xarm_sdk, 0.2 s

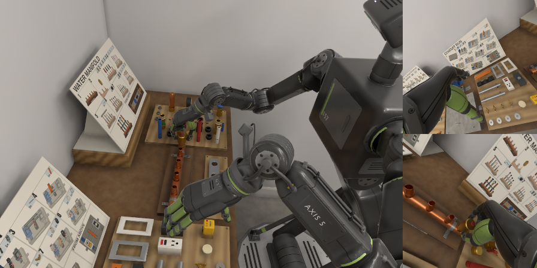R 531 -219 892, 1 -1 -100, 100 -8 1, 20, tips 17 23 124, 15 73 125, 6 45 70, -10 42 62, -22 41 56. L 519 299 1113, 0 0 -100, -100 0 0, 96, tips 15 12 123, 21 -106 124, 4 -106 125, -13 -107 122, -28 -104 102. Base. Camera 584 650 1635, -11 -76 -64, -99 8 8
right.set_servo_cartesian([530.7, -219.1, 892.3, 179.4, 0.5, 85.5])
right.set_gripper_position(179)
right.move_thumb(17.4, 23.4, 124.5)
right.move_index(15.5, 72.7, 125.1)
right.move_middle(6.4, 44.5, 69.7)
right.move_ring(-9.8, 42.1, 61.7)
right.move_little(-21.7, 40.7, 55.7)
left.set_servo_cartesian([518.9, 299.1, 1112.6, 179.9, 0.0, -90.0])
left.set_gripper_position(850)
left.move_thumb(15.0, 12.0, 123.1)
left.move_index(21.1, -105.6, 124.2)
left.move_middle(4.0, -106.2, 125.3)
left.move_ring(-12.6, -106.9, 121.5)
left.move_little(-28.1, -104.4, 102.2)
base.move(0.0, 0.0, 0.0)

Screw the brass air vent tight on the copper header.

right.set_servo_cartesian([530.7, -219.5, 892.3, 179.4, 0.5, 85.4])
right.set_gripper_position(127)
right.move_thumb(-0.2, 28.5, 124.5)
right.move_index(31.5, 67.6, 125.1)
right.move_middle(6.3, 44.5, 69.8)
right.move_ring(-9.9, 42.1, 61.9)
right.move_little(-21.2, 40.8, 55.3)
left.set_servo_cartesian([519.0, 298.8, 1112.7, 179.8, 0.1, -90.0])
base.move(0.1, 0.1, 0.0)
